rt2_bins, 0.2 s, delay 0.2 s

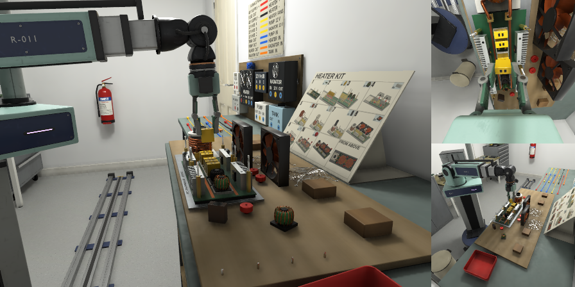R 381 431 140, 2 3 -100, 71 71 4, 31. Base. Camera 829 -141 276, -58 78 -24, 81 59 -3

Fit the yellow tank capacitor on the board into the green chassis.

0 128 128 114 128 128 128 203 128 128 128
